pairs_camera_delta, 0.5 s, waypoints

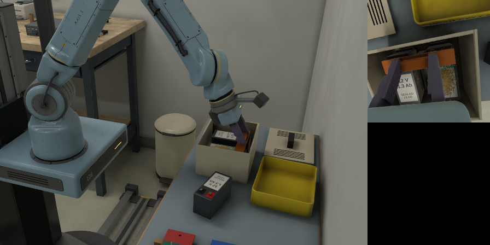R 141 39 906, 44 85 28, -30 44 -84, 39. Camera 544, 1 -88 -47

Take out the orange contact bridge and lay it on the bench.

position x=+0 y=-9 z=-5 grip=-39
